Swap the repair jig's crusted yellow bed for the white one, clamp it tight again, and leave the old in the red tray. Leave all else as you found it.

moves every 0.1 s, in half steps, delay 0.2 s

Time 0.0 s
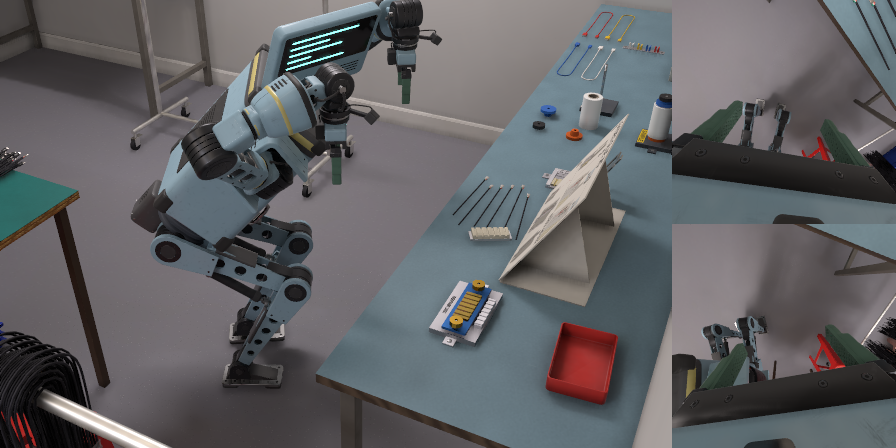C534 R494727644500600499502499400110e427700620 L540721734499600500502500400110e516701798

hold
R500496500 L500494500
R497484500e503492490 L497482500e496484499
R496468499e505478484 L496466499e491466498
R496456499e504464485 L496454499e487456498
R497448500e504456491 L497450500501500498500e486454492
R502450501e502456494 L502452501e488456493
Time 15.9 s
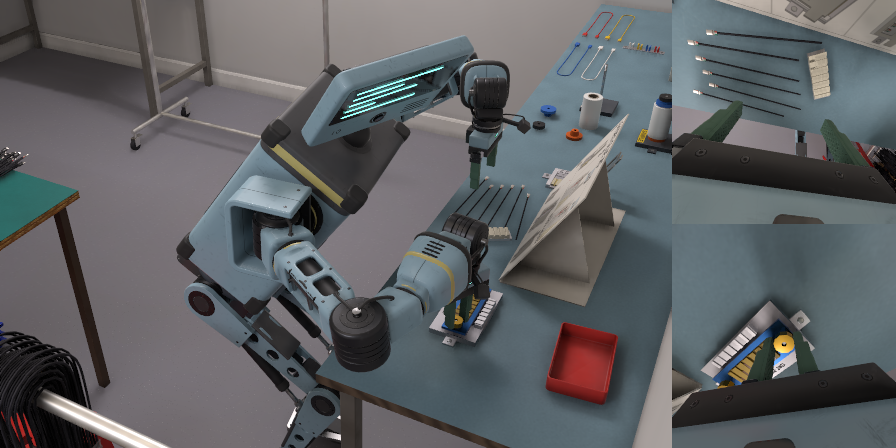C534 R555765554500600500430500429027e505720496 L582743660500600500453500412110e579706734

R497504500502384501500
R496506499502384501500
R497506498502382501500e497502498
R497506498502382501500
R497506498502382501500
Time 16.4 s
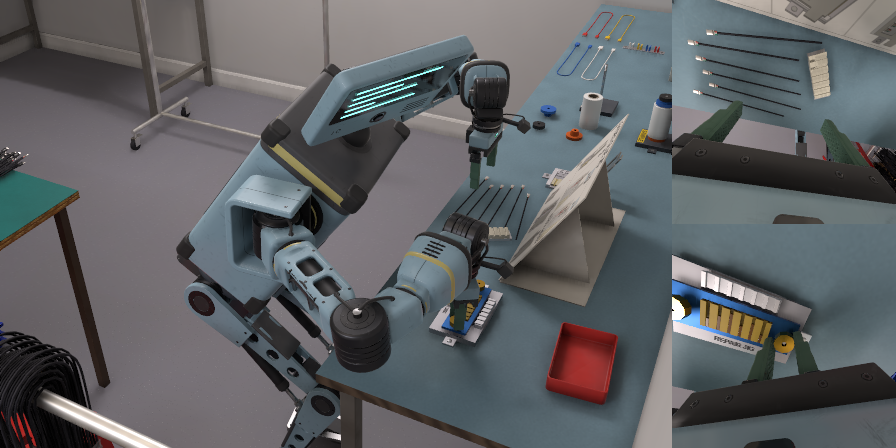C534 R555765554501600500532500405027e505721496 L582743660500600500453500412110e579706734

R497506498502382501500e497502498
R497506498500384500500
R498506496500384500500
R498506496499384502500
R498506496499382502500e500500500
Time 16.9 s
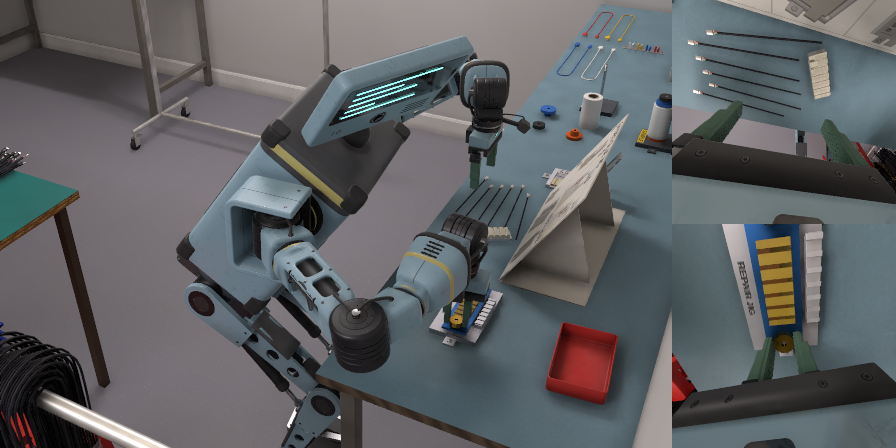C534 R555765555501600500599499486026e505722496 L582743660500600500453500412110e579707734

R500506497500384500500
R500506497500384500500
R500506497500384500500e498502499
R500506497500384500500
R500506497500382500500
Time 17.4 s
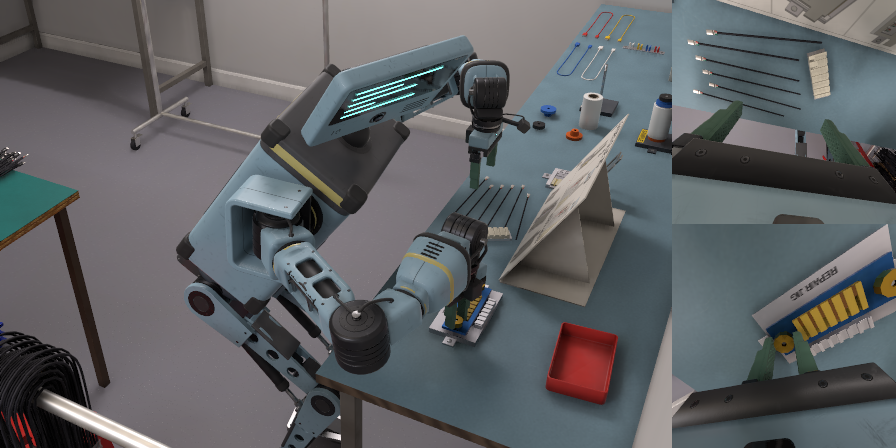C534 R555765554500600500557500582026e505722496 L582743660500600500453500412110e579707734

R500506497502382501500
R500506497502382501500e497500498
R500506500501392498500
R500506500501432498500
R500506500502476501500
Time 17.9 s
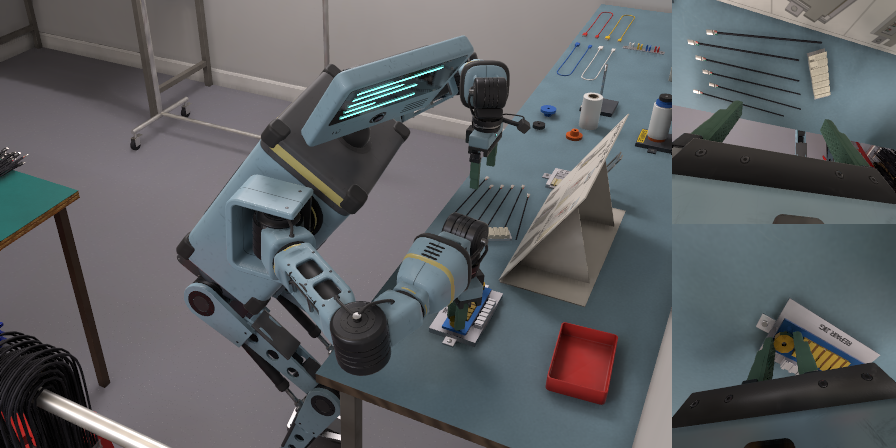C534 R555765554500600500453500588026e505722496 L582743660500600500453500412110e579706734

hold
hold
R500506500499546502514
R500506500499594502500
R500502500500610500500e497496498
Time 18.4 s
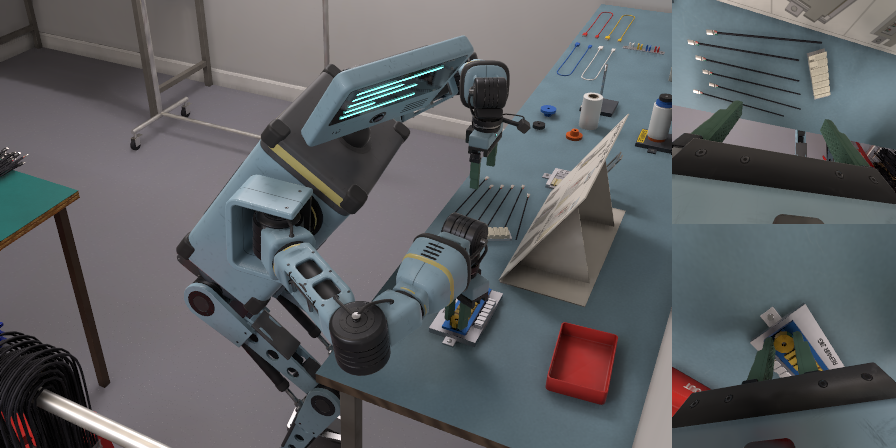C534 R555765554500600500440500580028e505723496 L582743660500600500453500412110e579707734

R500500500500610500500
R500500500500612500500
R500500500499612502500e500496500
R500500500499610502500
R501500498497612500500
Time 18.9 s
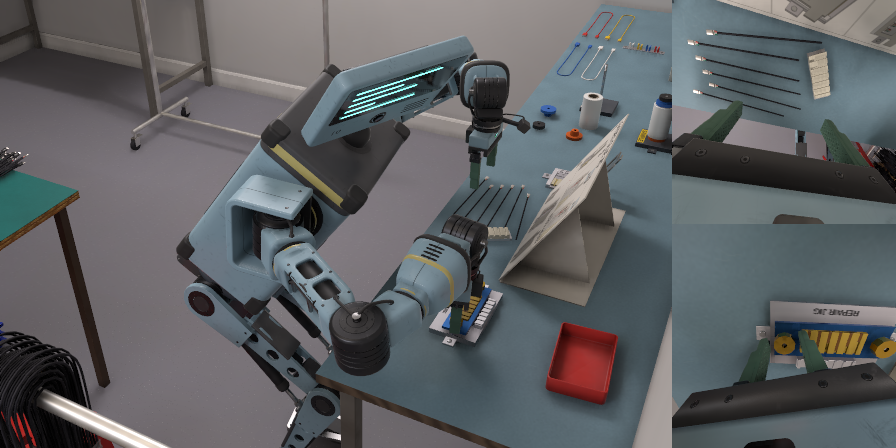C534 R554766554500600500540499592040e505722496 L582743660500600500453500412110e579706734

R500500500497612500500
R500500500500610500500e498494499
R500500500500610500500
R500500500499612502500
R500500500499612502500
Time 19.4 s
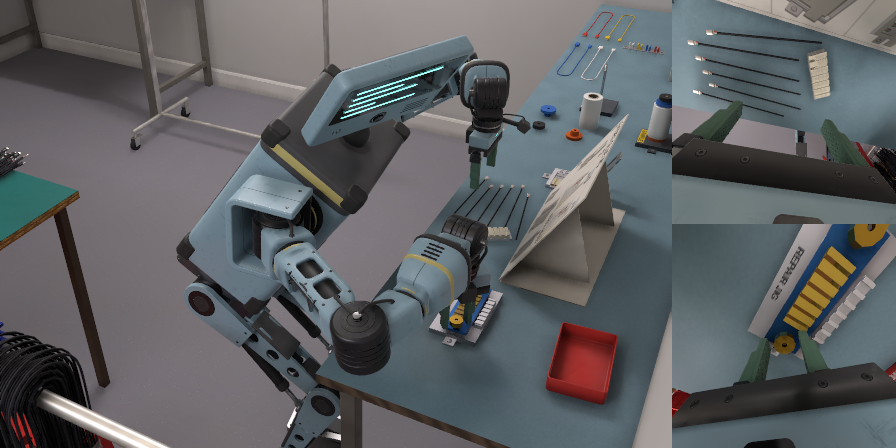C534 R555766554500600500600500509040e504722496 L582743660500600500453500412110e579707734

R500500500500612500500e497494498
R500500500500612500500
R500500500499612502500
R500500500499612502500
R500500500500610500500e497494498
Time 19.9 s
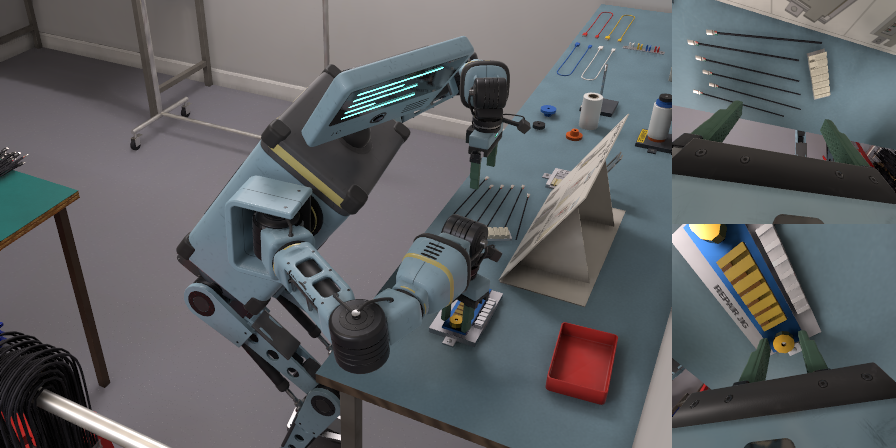C534 R555766554500600500556500417040e505721496 L582743660500600500453500412110e579707734

R500500500498610499500
R500498500499612502500
R500500500499612502500
R500502500500612500500e499494502
R500500500500612500500
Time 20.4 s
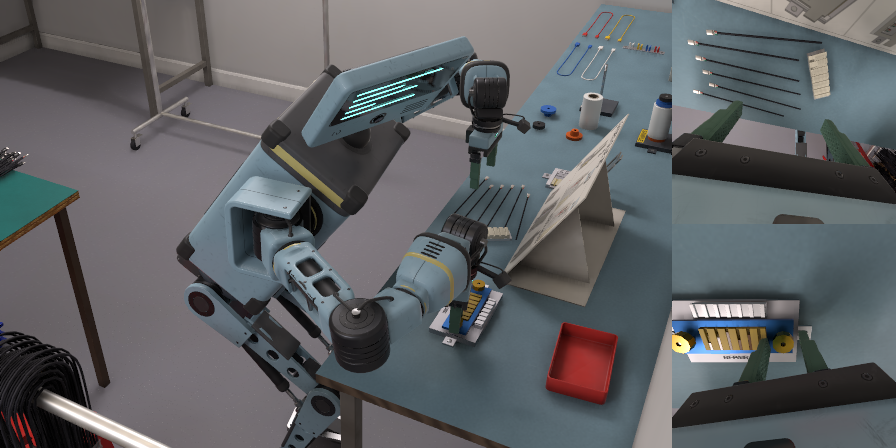C534 R555765554500600500454500411040e505721496 L582743660500600500453500412110e579707734

R500500500500612500500
R500502500499604502460
R500500500500534500500e500496500
R500500500500444500500
R498500499500400500500
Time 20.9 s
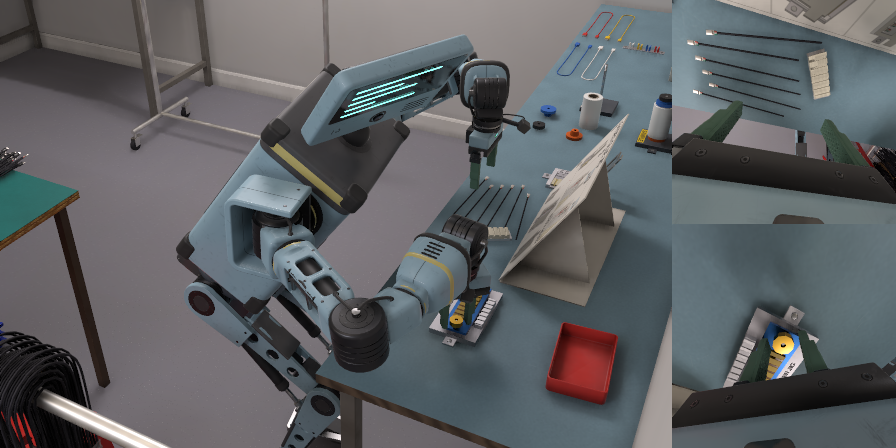C534 R555766554500600500401500487028e504720496 L582743660500600500453500412110e579706734

R498500499501388498500e497500498
R498500499501388498500
R497500500500388500500
R497500500500388500500
R498500499500388500500e498498499
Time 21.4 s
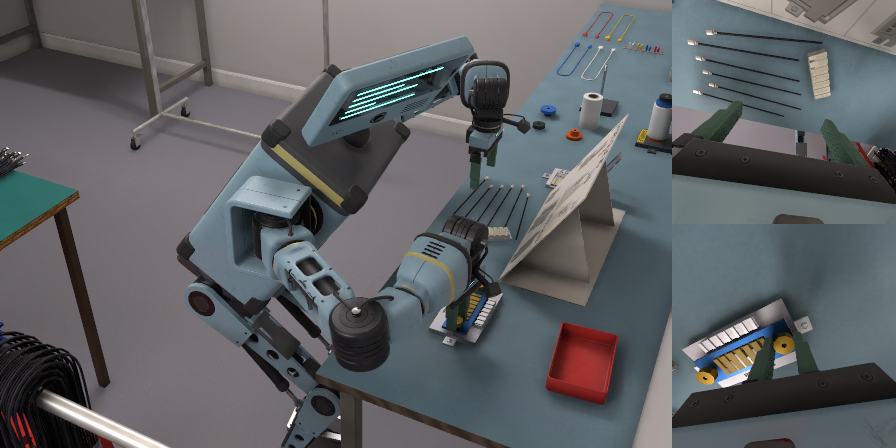C534 R555766554500600500452500412026e505721496 L582743660500600500453500412110e579707734

R498500499502386501500
R497500498502388501500
R497500498503390500500
R497500498502390501500e497498498
R497500498500388500500
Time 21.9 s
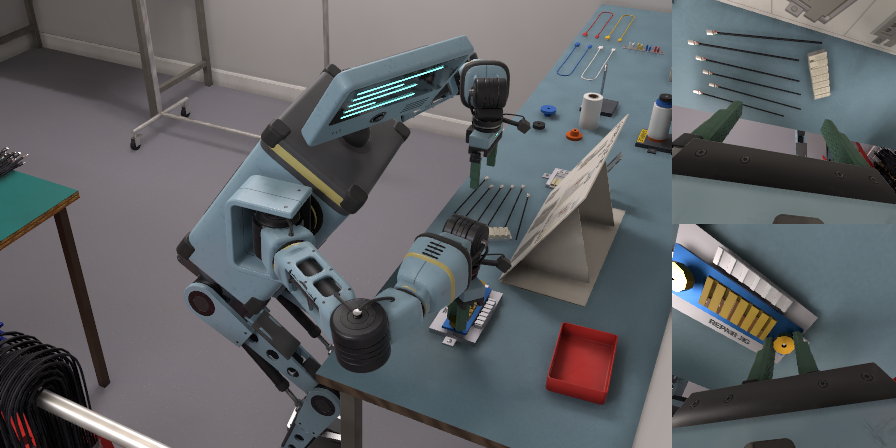C534 R555766554500600500554500416026e505722496 L582743660500600500453500412110e579706734

R497500498500388500500
R497500498500388500500
R498500496500388500500e498498499
R500500497500386500500
R500500497500388500500
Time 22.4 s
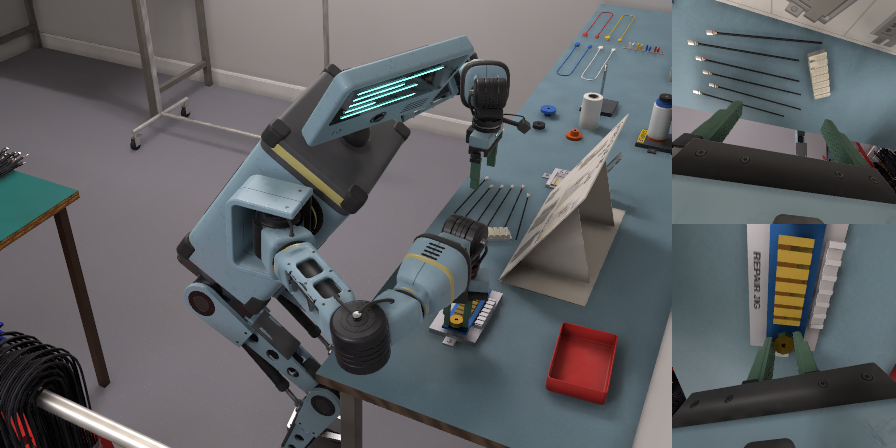C534 R555766554501600500600499507026e505722496 L582743660500600500453500412110e579707734

R500500497500390500500e498500499
R500500497500390500500
R500500497502388501500
R500500497502388501500e498500499
R500500497501388498500
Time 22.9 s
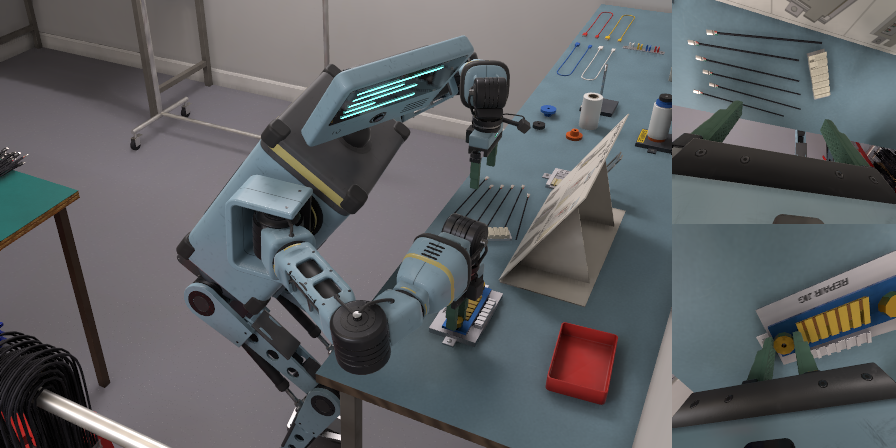C534 R555765554500600500542500591026e505723496 L582743660500600500453500412110e579706734

R500500497501388498500
R498500499503390500500e497500498
R500500500502418501500
R500502500502464501500
hold
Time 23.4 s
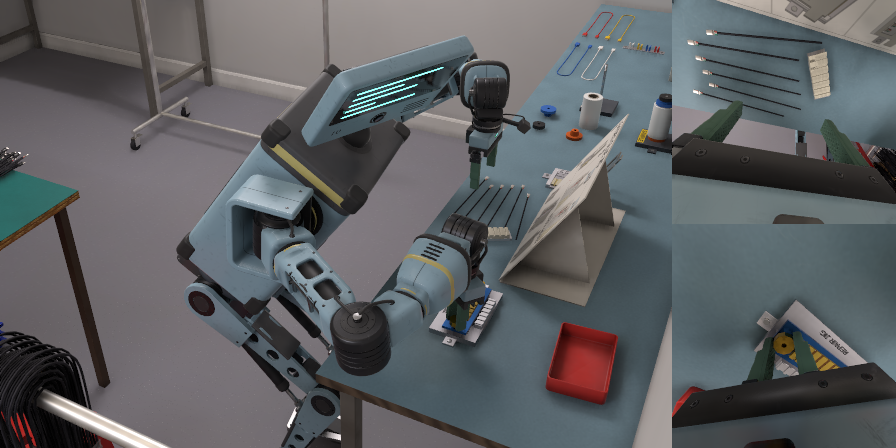C534 R555765554500600499443501582026e505723496 L582743660500600500453500412110e579707734

hold
R498502499500548500514
R498502499500596500500
R500500500500612500500e497496498
R502498501500612500500
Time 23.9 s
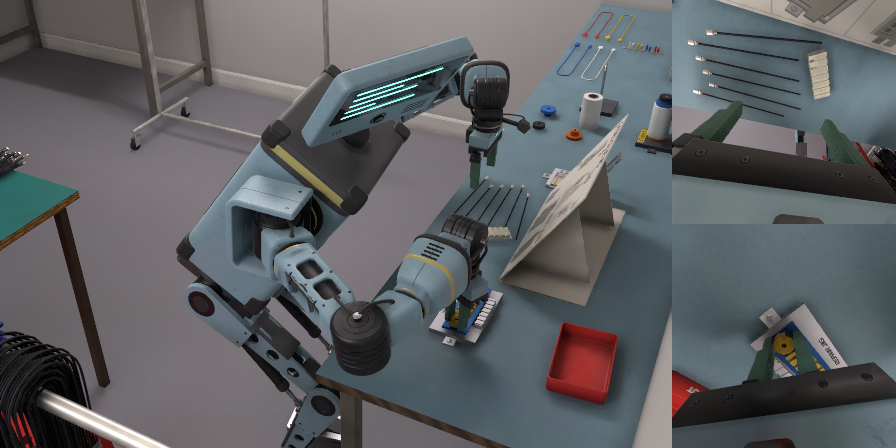C534 R554766554500600499457501590036e505723496 L582743660500600500453500412110e579707734

R502500501500612500500
R500502500500612500500e498498499
R500500500499610502500
R501500498499610502500
R500500500499612502500e498496499
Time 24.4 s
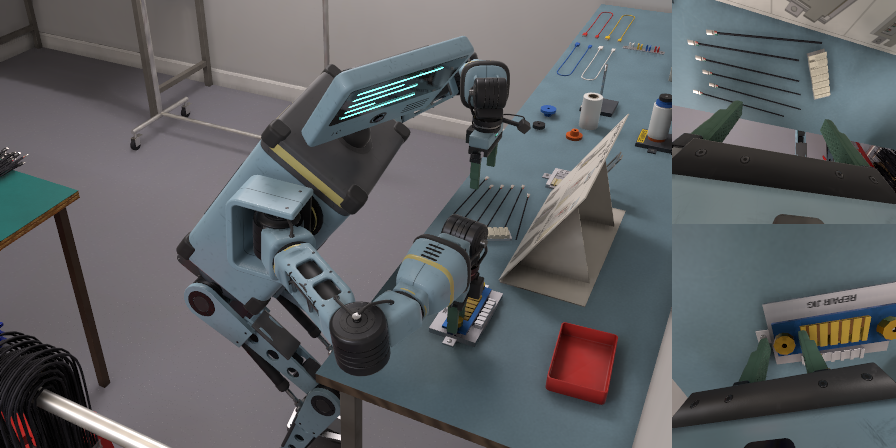C534 R555766554500600500558500581040e505722496 L582743660500600500453500412110e579707734

R500500500500612500500
R500500500498612499500 L500500500
R500500500499610502500
R500500500499612502500e502494501
R500500500499612502500
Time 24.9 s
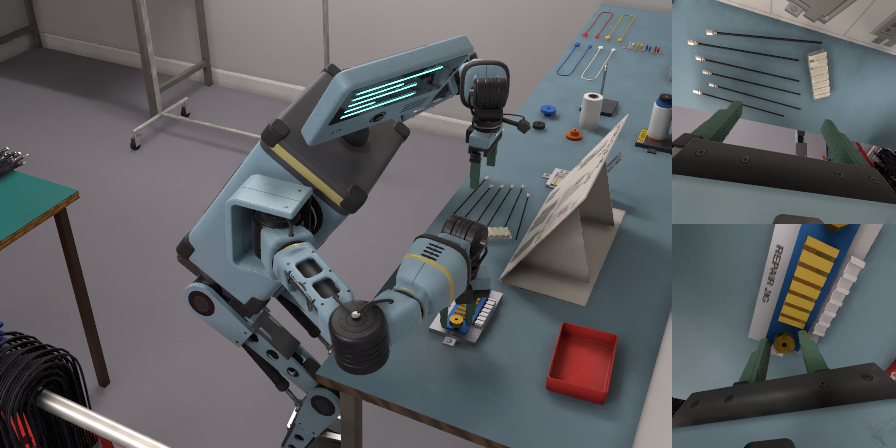C534 R555766554501600500599499488040e505722496 L582743659500600500453500412110e579706734

R500500500500610500500
R500500500500612500500e498496499
R500500500499612502500
R500500500499612502500
R500500500500610500500
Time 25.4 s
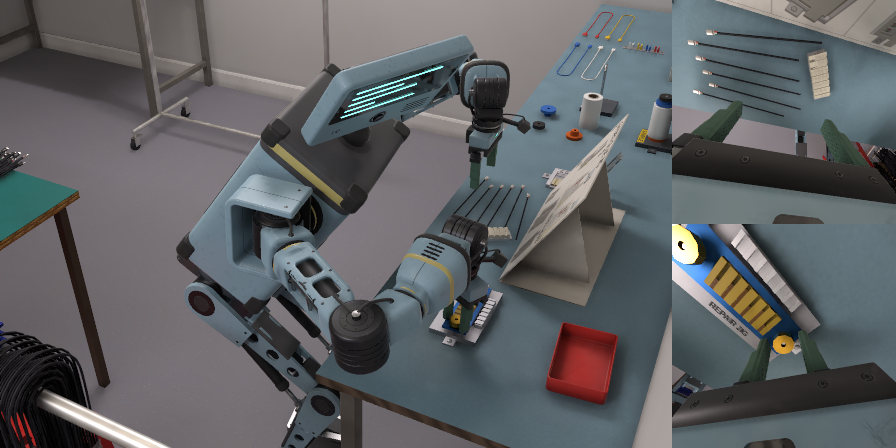C534 R555766554500600500537500407040e505721496 L582743660500600500453500412110e579706734

R500500500498610499500e498494499
R500500500499612502500
R500500500500612500500
R500500500500610500500e497494498
R500500500500610500500
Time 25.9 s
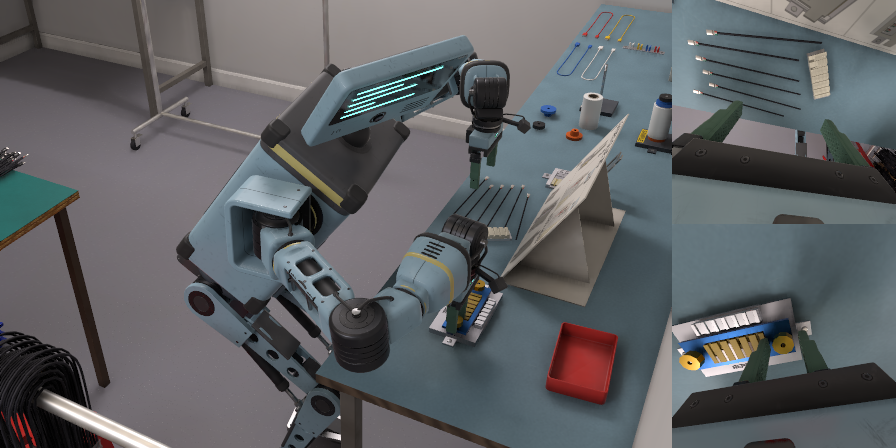C534 R555766554500600500436500423040e504721496 L582743660500600500453500412110e579706734

R500500500499606502460
R500500500499536502500
R500500500500446500500
R497500500501400498500e497498498
R497500500501388498500
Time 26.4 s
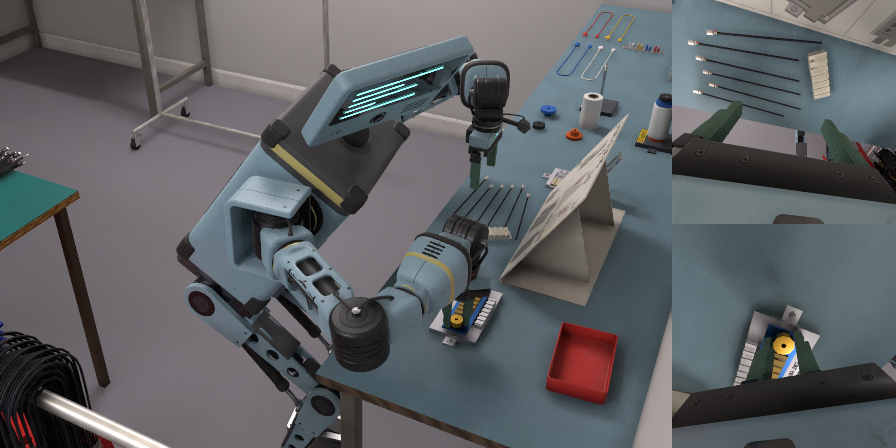C534 R555766554500600500403500477027e505721496 L582743660500600500453500412110e579706734

R497500500500386500500
R497500500500386500500e498500499
R497500500502386501500
R498500499502388501500
R498500499502388501500
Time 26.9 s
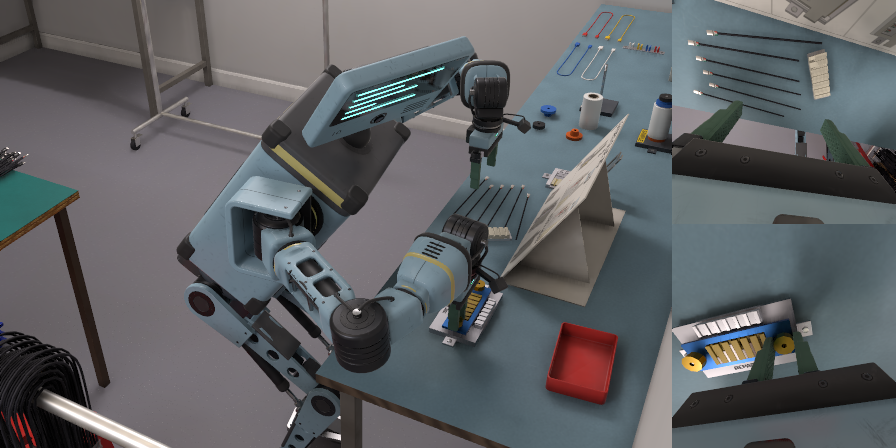C534 R555766554501600500472500404026e505721496 L583742660500600500453500412110e579706734

R497500498502388501500e497498498
R497500498502388501500
R497500498502386501500
R497500498502386501500e497502498
R497500498502388501500
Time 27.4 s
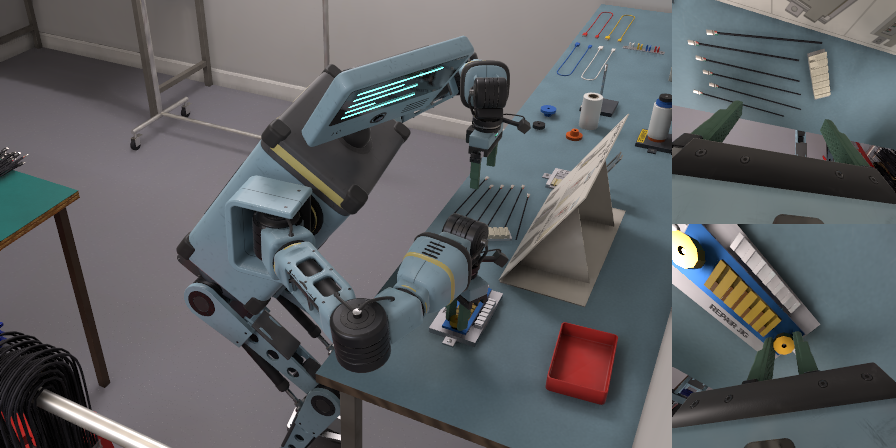C534 R555765554500600500571499429026e505722496 L582743660500600500453500412110e579707734

R497500498502388501500
R498500496500388500500e497500498
R498500496500386500500
R500502497500386500500
R500502497500388500500e498500499
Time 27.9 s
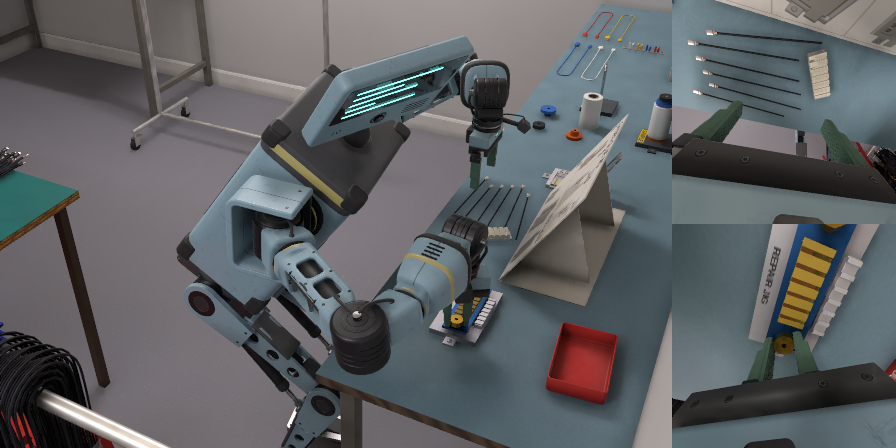C534 R555765554500600500596500528026e505722496 L582743660500600500453500412110e579707734

R500502497500390500500
R500502497503388500500
R500502497503388500500e495502497
R500502497500388500500
R500502497500388500500
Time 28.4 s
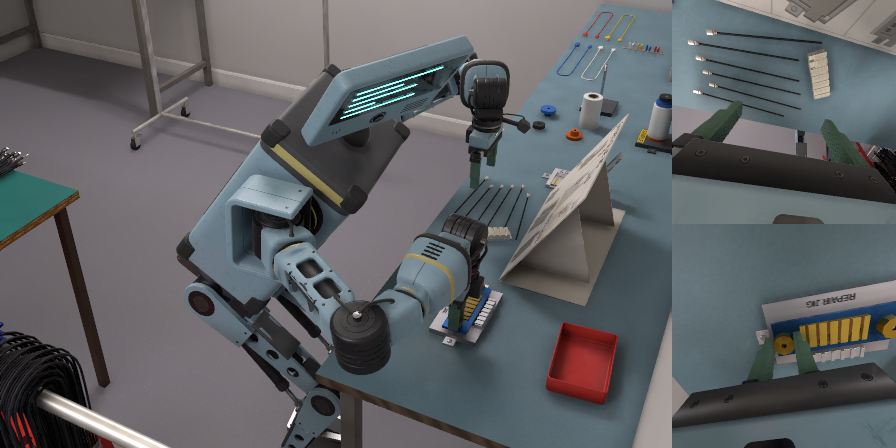C534 R555765554500600500521500598026e505722496 L582743660500600500453500412110e579707734

R500502500503390500500e499500502
R500502500502418501500
R500502500502464501500
hold
hold
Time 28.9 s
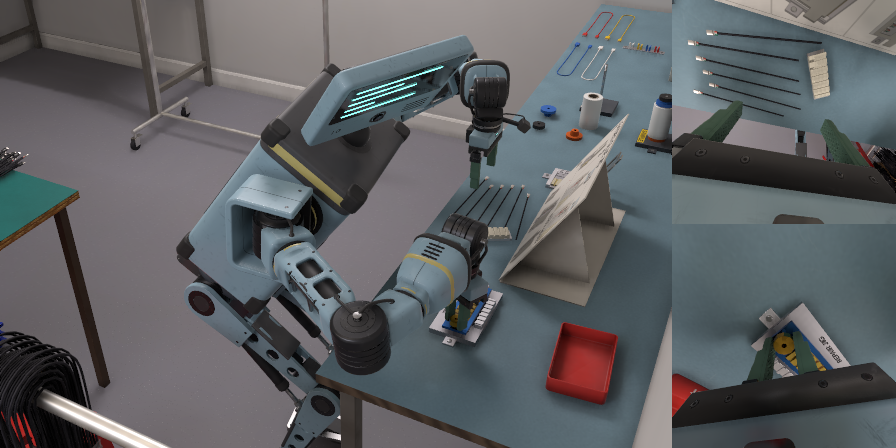C534 R555765554500600499437501578026e505722496 L582742659500600500453500412110e579706734

R500502500500548500514
R500502500500596500500
R500502500502612501500e497498498
R500500500500612500500
R500500500500610500500
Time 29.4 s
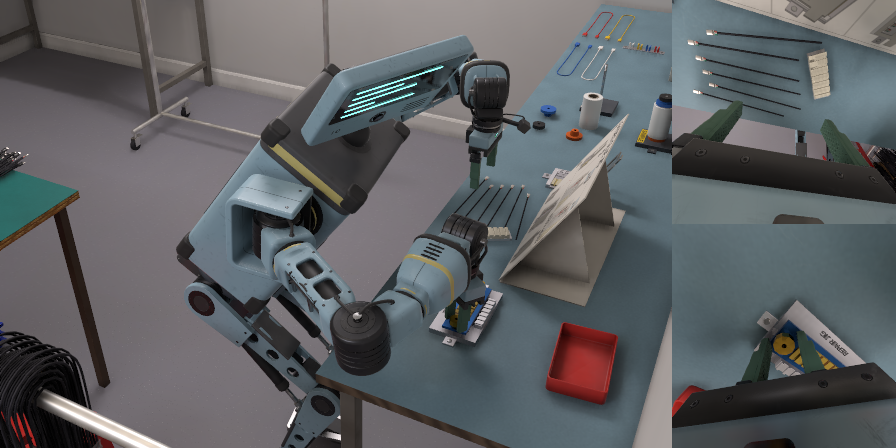C534 R555766554500600500477500597040e505723496 L582743660500600500453500412110e579706734

R500500500500612500500
R501500498499614502500e502494501
R500500500499610502500
R500500500497610500500
R500500500499610502500e502496501
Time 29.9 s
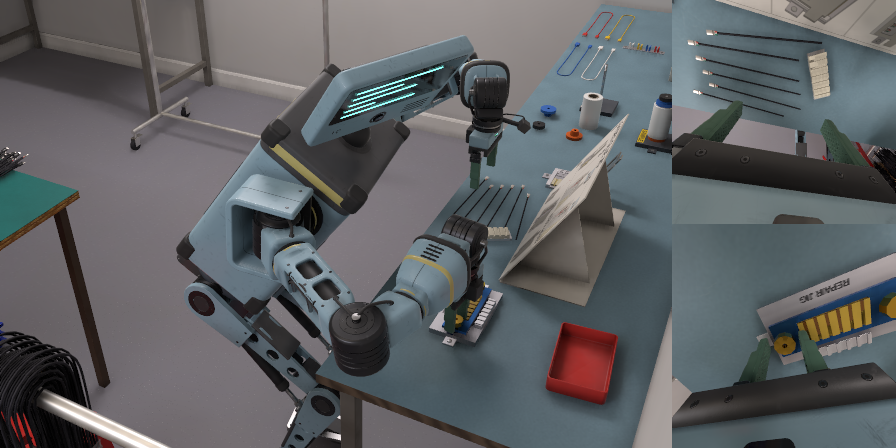C534 R555766554500600500575500566040e505722496 L582742660500600500453500412110e579706734

R500500500500612500500
R501500498500612500500
R500500500499612502500e502496501
R500500500499610502500
R500500500499612502500
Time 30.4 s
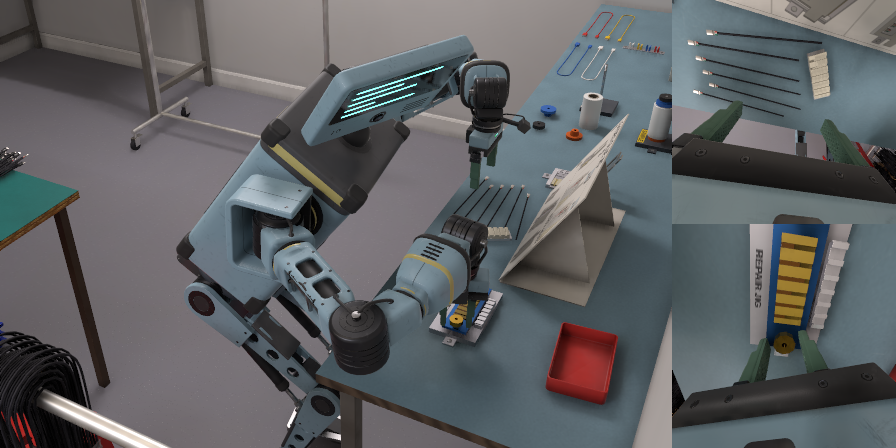C534 R555766554500600500594500467040e504722496 L582743659500600500453500412110e579706734

R500500500500612500500e498496499
R500500500498612499500
R500500500499610502500
R500500500499610502500
R500500500500612500500e498494499
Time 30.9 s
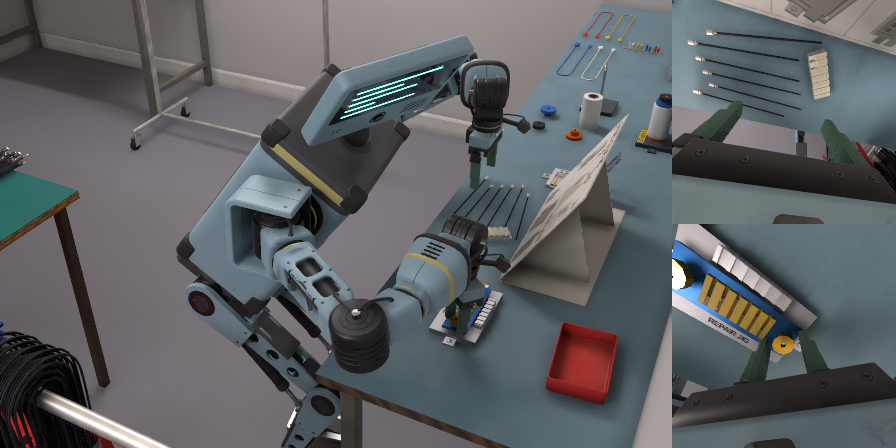C534 R555766554500600500516500401040e505721496 L582743660500600500453500412110e579706734

R499500502500612500500
R500500500500612500500
R500500500499610502500e500496500
R500500500499612502500
R500500500498606499460
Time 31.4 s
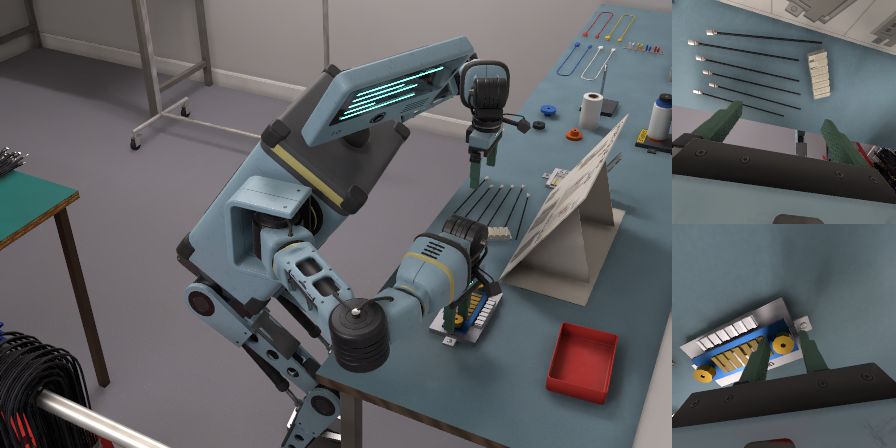C534 R555766554500600500421500438040e504720496 L582742660500600500453500412110e579706734

R500500500500534500500
R500500500500446500500e500496500
R498500499500398500500
R498500499500390500500
R498500499500388500500
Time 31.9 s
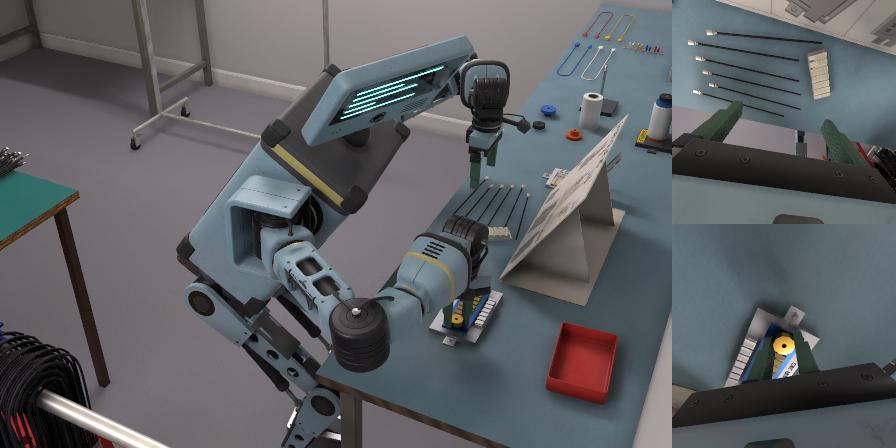C534 R555765554500600500409500458027e504720496 L582743659500600500453500412110e579706734

R498500499502386501500e500500500
R498500499502386501500
R498500499501388498500
R498500499503388500500e497500498
R498500499502388501500
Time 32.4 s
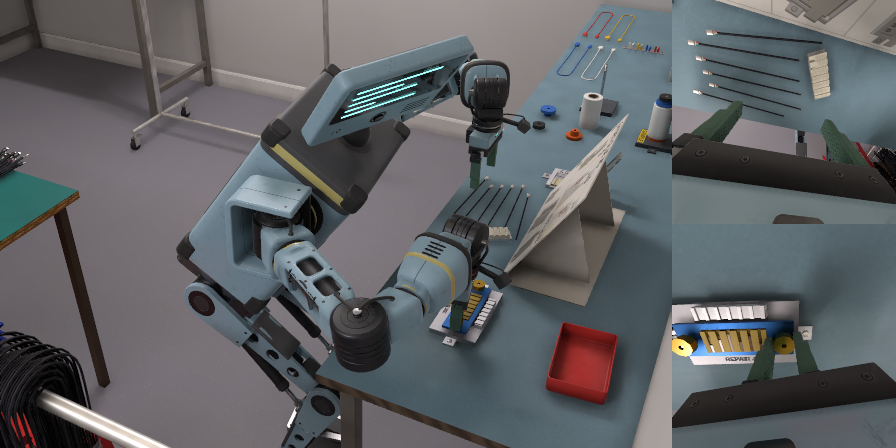C534 R555765554500600500493500400027e505721496 L582743660500600500453500412110e579706734

R497500498500386500500
R497502498500388500500e497500498
R497502498502388501500
R498502499500386500500
R498502499500388500500
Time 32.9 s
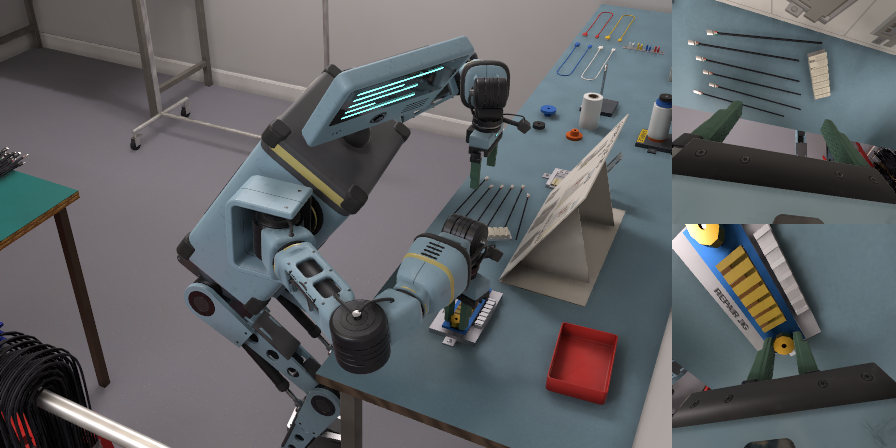C534 R555765554501600500584500446027e505721496 L582743660500600500453500412110e579707734

R498502499500390500500e498498499
R500502497500388500500
R500502497500386500500
R500502497500388500500
R500502497502388501500e498500499
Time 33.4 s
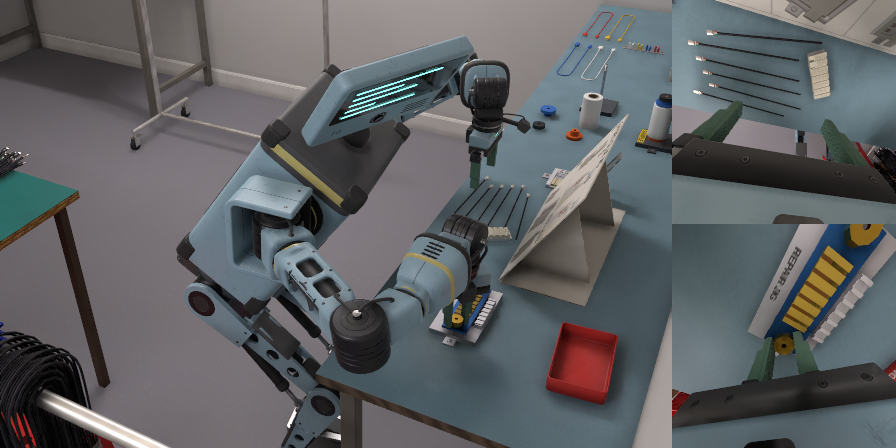C534 R555765554500600500588500548027e505722496 L582743660500600500453500412110e579707734

R500502497503388500500
R500502497501390498500
R498502499501388498500e497500498
R498502499500388500500
R498502499502388501500
